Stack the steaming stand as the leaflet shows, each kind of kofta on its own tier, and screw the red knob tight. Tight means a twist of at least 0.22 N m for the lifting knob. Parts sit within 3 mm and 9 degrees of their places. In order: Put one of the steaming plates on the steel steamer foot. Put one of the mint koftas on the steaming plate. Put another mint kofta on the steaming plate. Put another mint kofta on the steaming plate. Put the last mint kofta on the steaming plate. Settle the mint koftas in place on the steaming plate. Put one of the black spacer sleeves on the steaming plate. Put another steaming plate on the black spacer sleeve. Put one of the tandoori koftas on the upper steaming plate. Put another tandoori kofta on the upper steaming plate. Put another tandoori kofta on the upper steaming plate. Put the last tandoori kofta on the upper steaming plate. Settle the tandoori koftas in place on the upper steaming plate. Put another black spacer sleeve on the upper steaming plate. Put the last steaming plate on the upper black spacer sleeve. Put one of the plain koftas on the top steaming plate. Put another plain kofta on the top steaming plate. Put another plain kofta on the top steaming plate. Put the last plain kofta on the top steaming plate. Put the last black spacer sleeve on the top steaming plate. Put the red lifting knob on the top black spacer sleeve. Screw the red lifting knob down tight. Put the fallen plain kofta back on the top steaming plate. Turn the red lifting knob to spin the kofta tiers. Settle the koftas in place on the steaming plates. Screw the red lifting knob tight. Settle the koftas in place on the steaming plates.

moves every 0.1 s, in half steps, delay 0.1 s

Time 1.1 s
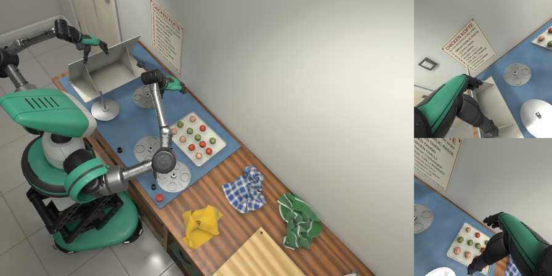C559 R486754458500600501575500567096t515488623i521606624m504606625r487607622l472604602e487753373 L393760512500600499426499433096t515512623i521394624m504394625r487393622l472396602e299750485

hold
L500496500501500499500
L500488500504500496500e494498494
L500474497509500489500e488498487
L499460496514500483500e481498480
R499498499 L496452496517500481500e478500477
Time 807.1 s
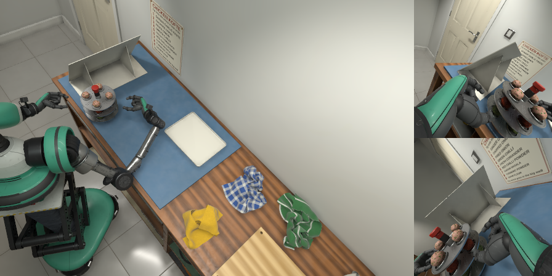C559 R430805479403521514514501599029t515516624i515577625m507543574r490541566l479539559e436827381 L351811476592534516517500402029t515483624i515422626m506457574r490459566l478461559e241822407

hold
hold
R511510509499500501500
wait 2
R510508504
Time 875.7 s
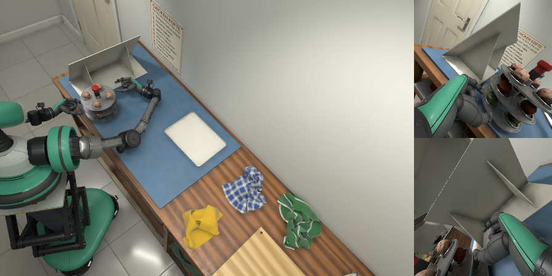C559 R412813513405503468468499595029t516516625i515577625m506543574r490540566l478539559e439811426 L367826478595531504505500400029t515483624i515422626m506457574r490459566l478461559e243809421

L518500502e517504509
Le508502503
hold
hold
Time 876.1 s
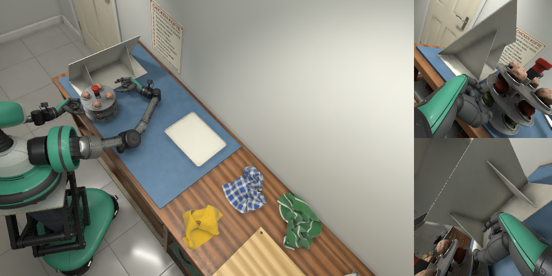C559 R412813513405503468468499595029t516516625i515577625m506543574r490540566l478539559e439811426 L370826478595531504504500400029t515483624i515422626m506457574r490459566l478461559e246810423

hold
L500500500
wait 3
L501500499
hold
L503500497
hold
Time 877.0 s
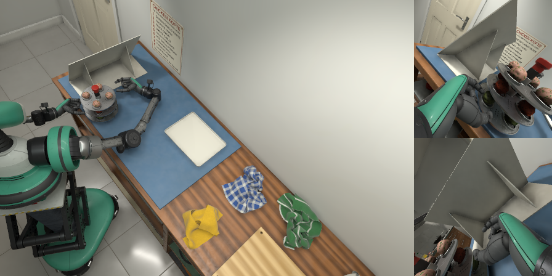C559 R412813513405503468468499595029t516516625i515577625m506543574r490540566l478539559e439811426 L370826478595531504505500400029t515483624i515422626m506457574r490459566l478461559e246810423

L503498497
hold
hold
L501500499
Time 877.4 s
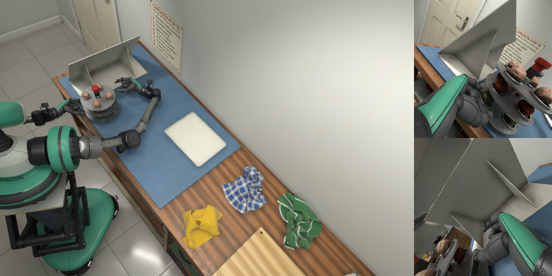C559 R412813513405503468468499595029t516516625i515577625m506543574r490540566l478539559e439811426 L371826478595531504505500400029t515483624i515422626m506457574r490459566l478461559e247810423

L503500497
hold
hold
L501498499
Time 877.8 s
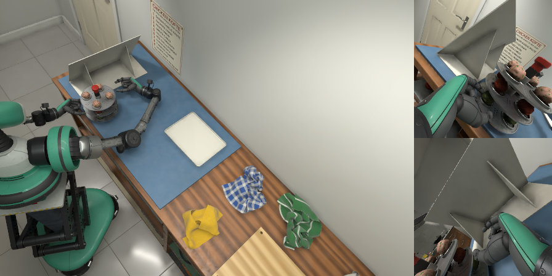C559 R412813513405503468468499595029t516516625i515577625m506543574r490540566l478539559e439811426 L371826477595531504505500400029t515483624i515422626m506457574r490459566l478461559e247810423

hold
hold
L501500499
hold
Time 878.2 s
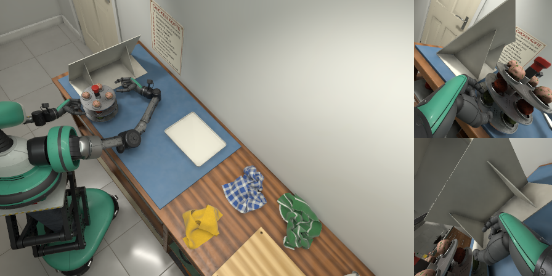C559 R412813513405503468468499595029t516516625i515577625m506543574r490540566l478539559e439811426 L371826477595531504505500400029t515483624i515422626m506457574r490459566l478461559e247810423

hold
hold
hold
hold
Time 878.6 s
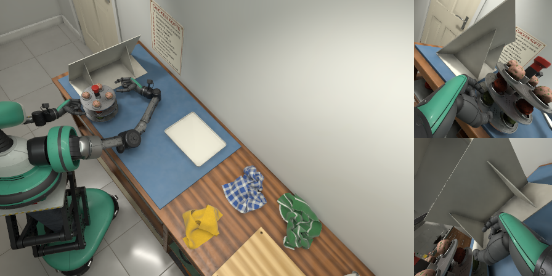C559 R412813513405503468468499595029t516516625i515577625m506543574r490540566l478539559e439811426 L371826477595531504505500400029t515483624i515422626m506457574r490459566l478461559e247810423

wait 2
L496498501
L489498503
L480496502
L476494501
L472490502500498497500
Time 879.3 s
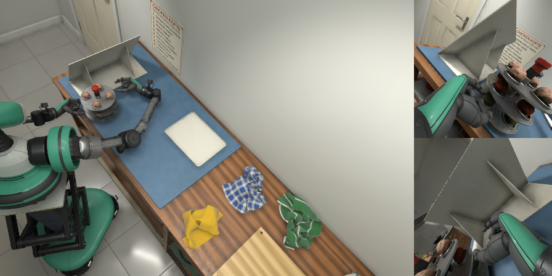C559 R412813513405503468468499595029t516516625i515577625m506543574r490540566l478539559e439811426 L369826478595531504505500400029t515483624i515422626m506457574r490459566l478461559e245810422

L473484504e477488494
L480476505500496497500e483484500
L489468505500496497500
L496466507500494497500
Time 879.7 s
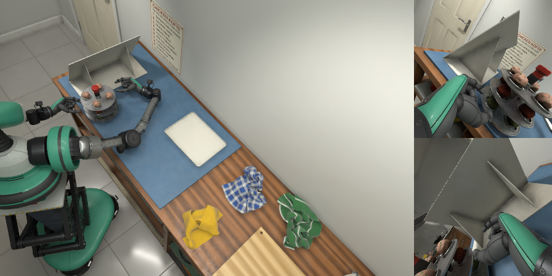C559 R412813513405503468468499595029t516516625i515577625m506543574r490540566l478539559e439811426 L364823478595530506506500400029t515483624i515422626m506457574r490459566l478461559e241808421

L504468507501494499500
L514470506501496499500
L521474508500496497500
L527482508
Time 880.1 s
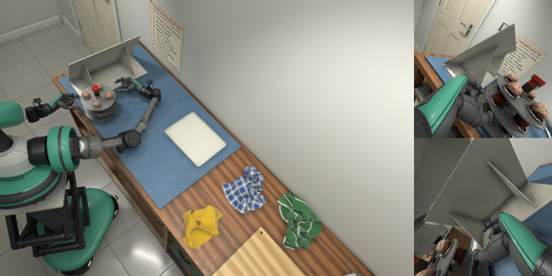C559 R412813513405503468468499595029t516516625i515577625m506543574r490540566l478539559e439811426 L365816480595528509510500400029t515483624i515422626m506457574r490459566l478461559e242806423

L532490505
L531494501e528498518
L527496499500498500500
L521498499
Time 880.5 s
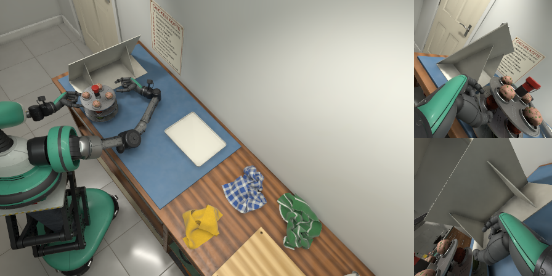C559 R412813513405503468468499595029t516516625i515577625m506543574r490540566l478539559e439811426 L371814481596527511511500401029t515483624i515422626m506457574r490459566l478461559e247806426

L516500499
hold
hold
hold
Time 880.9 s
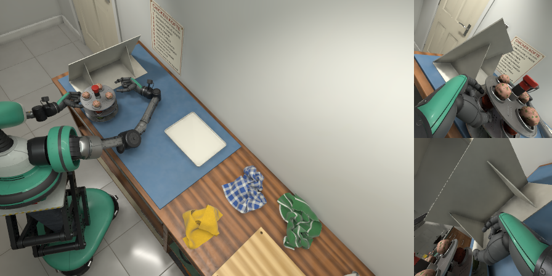C559 R412813513405503468468499595029t516516625i515577625m506543574r490540566l478539559e439811426 L374813481596527511512500401029t515483624i515422626m506457574r490459566l478461559e250807427

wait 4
L500498497
hold
L502498496
hold
L502500496
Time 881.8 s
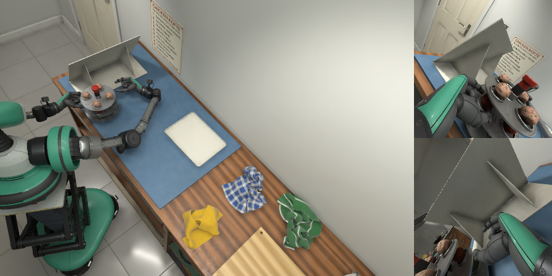C559 R412813513405503468468499595029t516516625i515577625m506543574r490540566l478539559e439811426 L374813481596527511512500401029t515483624i515422626m506457574r490459566l478461559e250807427

hold
L502500496
hold
hold
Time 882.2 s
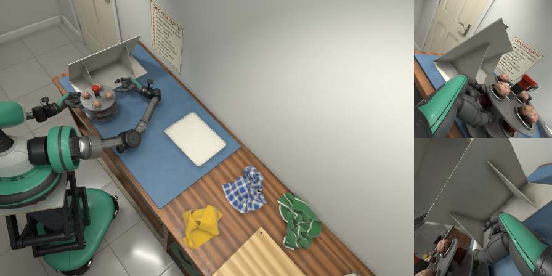C559 R412813513405503468468499595029t516516625i515577625m506543574r490540566l478539559e439811426 L374813480596527511512500401029t515483624i515422626m506457574r490459566l478461559e251808427

L500498497
hold
L502500496
hold
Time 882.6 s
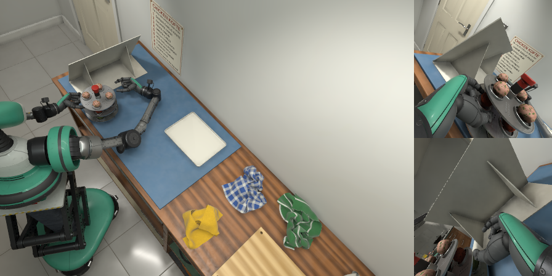C559 R412813513405503468468499595029t516516625i515577625m506543574r490540566l478539559e439811426 L375813480596527511512500401029t515483624i515422626m506457574r490459566l478461559e251808427

hold
L500498497
hold
hold
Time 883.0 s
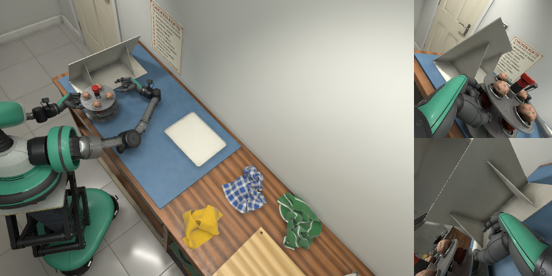C559 R412813513405503468468499595029t516516625i515577625m506543574r490540566l478539559e439811426 L375813479596527511512500401029t515483624i515422626m506457574r490459566l478461559e251808427

L500500500
hold
hold
hold
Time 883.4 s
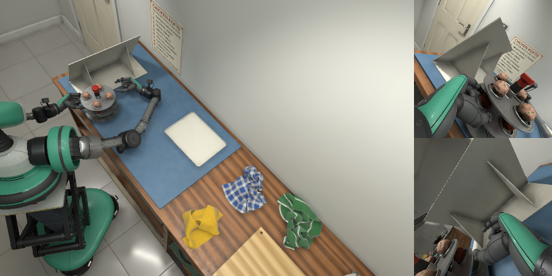C559 R412813513405503468468499595029t516516625i515577625m506543574r490540566l478539559e439811426 L375813479596527511512500401029t515483624i515422626m506457574r490459566l478461559e251808427

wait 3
L500500497
hold
L500498497
hold
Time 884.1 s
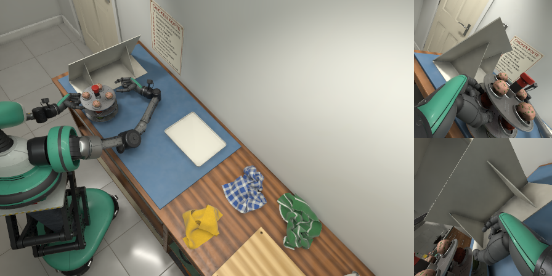C559 R412813513405503468468499595029t516516625i515577625m506543574r490540566l478539559e439811426 L375813479596527511512500401029t515483624i515422626m506457574r490459566l478461559e251808426

hold
hold
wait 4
L500500500
hold
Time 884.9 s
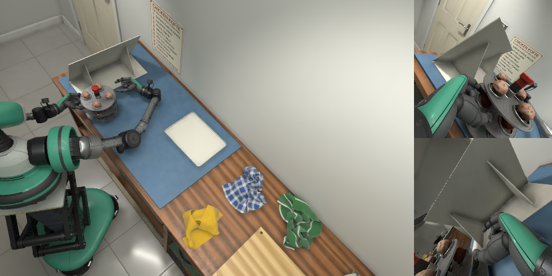C559 R412813513405503468468499595029t516516625i515577625m506543574r490540566l478539559e439811426 L375813479596527511512500401029t515483624i515422626m506457574r490459566l478461559e251808427

L499500501
hold
hold
L499498501
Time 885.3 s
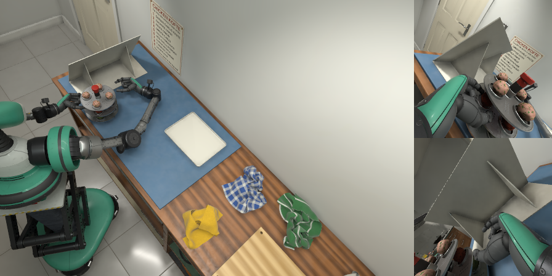C559 R412813513405503468468499595029t516516625i515577625m506543574r490540566l478539559e439811426 L375813479596527511512500401029t515483624i515422626m506457574r490459566l478461559e251808426

hold
L497500503
hold
hold
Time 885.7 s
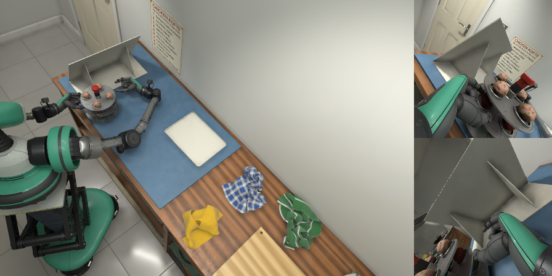C559 R412813513405503468468499595029t516516625i515577625m506543574r490540566l478539559e439811426 L374813479596527511512500401029t515483624i515422626m506457574r490459566l478461559e251808426

hold
L499498501
hold
hold
hold
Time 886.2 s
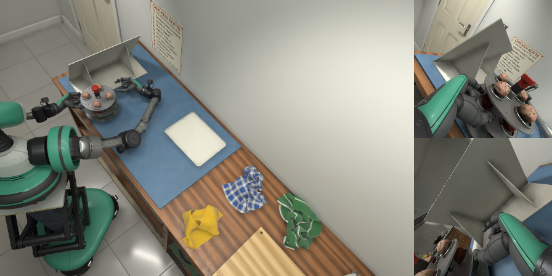C559 R412813513405503468468499595029t516516625i515577625m506543574r490540566l478539559e439811426 L374813480596527511512500401029t515483624i515422626m506457574r490459566l478461559e250808426

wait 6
L494500500
L486500500
L476500498e477488494
L468498495e469486491
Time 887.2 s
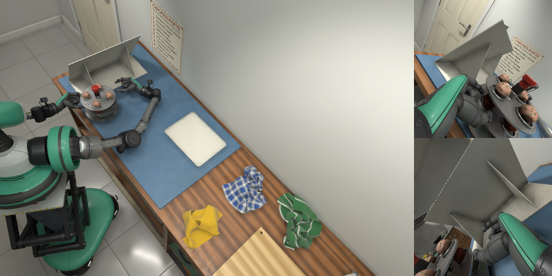C559 R412813513405503468468499595029t516516625i515577625m506543574r490540566l478539559e439811426 L372813480596527511512500401029t515483624i515422626m506457574r490459566l478461559e249808426

L459494492500498503500e464486485
L452494490498498504500e458486482
L448488489500496506500e455478482
L446486490498494507500
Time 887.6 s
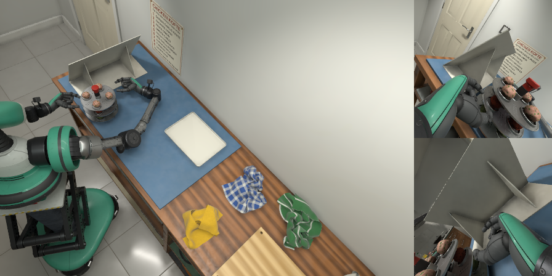C559 R412813513405503468468499595029t516516625i515577625m506543574r490540566l478539559e439811426 L364812478595529512513500401029t515483624i515422626m506457574r490459566l478461559e242805423

L452474493500494508500
L459468495500494508500
L470464495498496507500
L480464497498498504500
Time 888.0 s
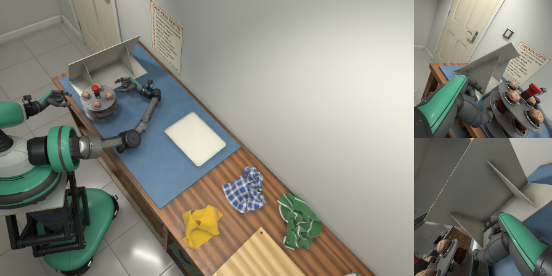C559 R412813513405503468468499595029t516516625i515577625m506543574r490540566l478539559e439811426 L354808477592534517518500402029t515483624i515422626m506457574r490459566l478461559e234799421

L487468498e490470501
L493476498e493476501
L496486498
hold
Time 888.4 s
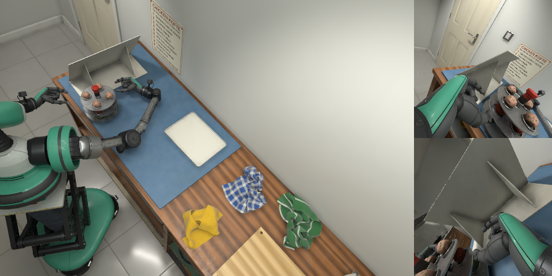C559 R412813513405503468468499595029t516516625i515577625m506543574r490540566l478539559e439811426 L352802477592536517518500402029t515483624i515422626m506457574r490459566l478461559e232793420

L500498500
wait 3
L501506499504496502500
L504512499507490502500
L509520497511486500500
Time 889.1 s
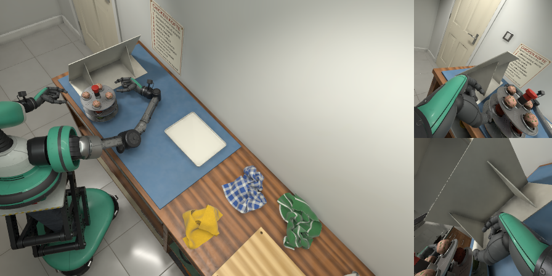C559 R412813513405503468468499595029t516516625i515577625m506543574r490540566l478539559e439811426 L352802477592536518519501402029t515483624i515422626m506457574r490459566l478461559e232793420

L511524497514482500500
L510528496516480502500
L511528495518480502500
L513528496518480502500e535544502
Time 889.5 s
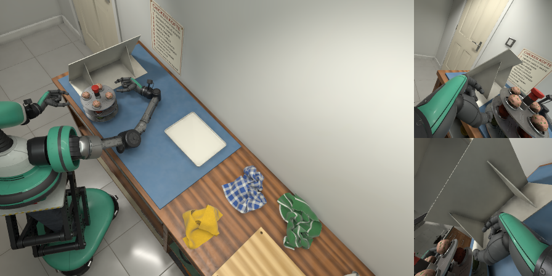C559 R412813513405503468468499595029t516516625i515577625m506543574r490540566l478539559e439811426 L354807477588535531530510405029t515483624i515422626m506457574r490459566l478461559e236802420

L513530496517478503500
L513530499517478503500
L511530497517480506500
L511530497517480506500
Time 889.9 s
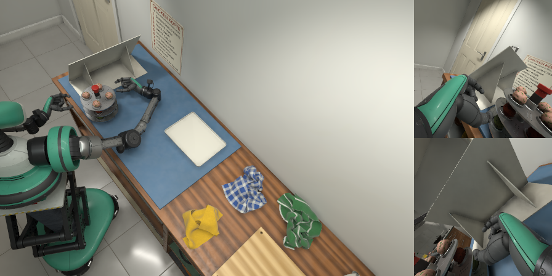C559 R412813513405503468468499595029t516516625i515577625m506543574r490540566l478539559e439811426 L356812477582532548543522412029t515483624i515422626m506457574r490459566l478461559e244811421

L513528496517480506500
L514528497515480505500e544526502
L513526499514482506500
L510520499511486506500
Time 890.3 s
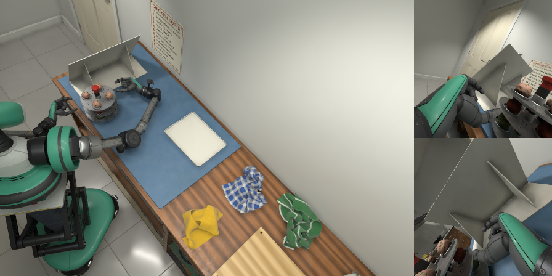C559 R412813513405503468468499595029t516516625i515577625m506543574r490540566l478539559e439811426 L358818477573529562553534422029t515483624i515422626m506457574r490459566l478461559e252818420

L506516497507490504500
L503508497504494502500
hold
hold
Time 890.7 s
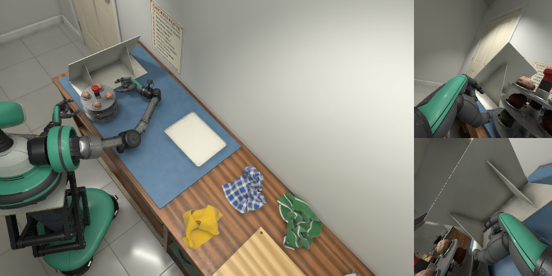C559 R412813513405503468468499595029t516516625i515577625m506543574r490540566l478539559e439811426 L359821477567527569557540428029t515483624i515422626m506457574r490459566l478461559e257820420

hold
hold
L499500501499504499500
L497500503496508496500
L496500504492514494500
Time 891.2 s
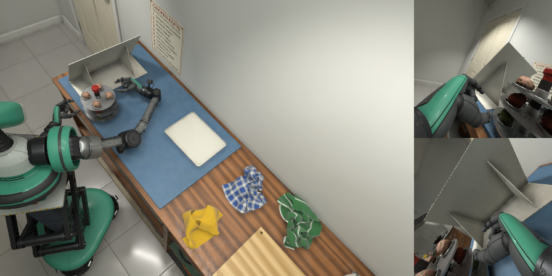C559 R412813513405503468468499595029t516516625i515577625m506543574r490540566l478539559e439811426 L359822477569527568556539427029t515483624i515422626m506457574r490459566l478461559e257820420

L496502504490518493500
L496502504489520491500
L496502504487520490500
L496502504486522491500e466500479
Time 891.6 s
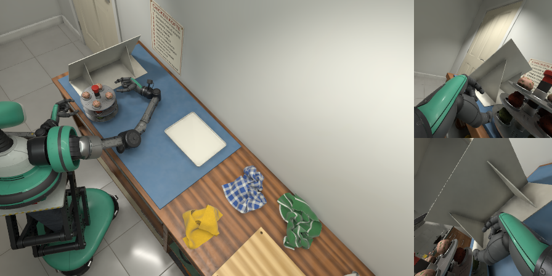C559 R412813513405503468468499595029t516516625i515577625m506543574r490540566l478539559e439811426 L359822477578527557549531418029t515483624i515422626m506457574r490459566l478461559e251818419

L494502506486522491500e469510471
L494504506486522491500e472512471
L496502504487522493500e475506477
L496504504486522494500e479502481
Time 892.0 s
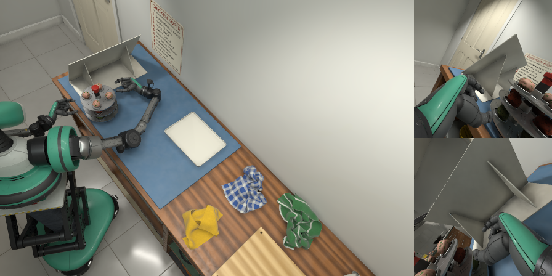C559 R412813513405503468468499595029t516516625i515577625m506543574r490540566l478539559e439811426 L359823478587527542538519409029t515483624i515422626m506457574r490459566l478461559e245819415

L497502506486520494500
L497504506486520494500
L496502507486522494500
L496502507485522495500
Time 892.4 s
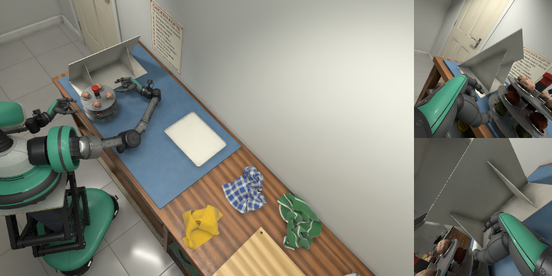C559 R412813513405503468468499595029t516516625i515577625m506543574r490540566l478539559e439811426 L358824478593526526525509403029t515483624i515422626m506457574r490459566l478461559e241818413

L497502506483520497500
L497502506486520497500
L497504506487518498500
L498502504490514498500
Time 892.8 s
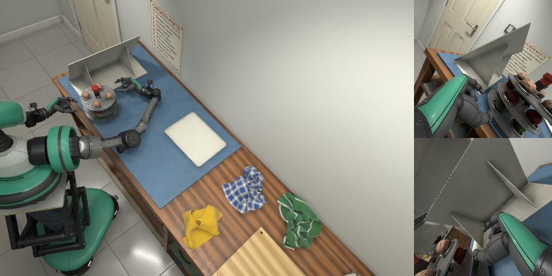C559 R412813513405503468468499595029t516516625i515577625m506543574r490540566l478539559e439811426 L358824479596525510511498401029t515483624i515422626m506457574r490459566l478461559e237811416

L499500501492510500500
hold
hold
L500500500
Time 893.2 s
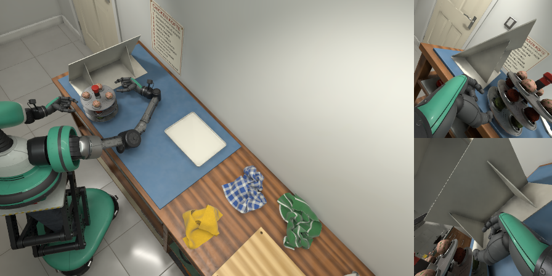C559 R412813513405503468468499595029t516516625i515577625m506543574r490540566l478539559e439811426 L358825479597525503505493400029t515483624i515422626m506457574r490459566l478461559e236806418

hold
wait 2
L501492501501504501500
L504484502501506504500
L506476503500508506500
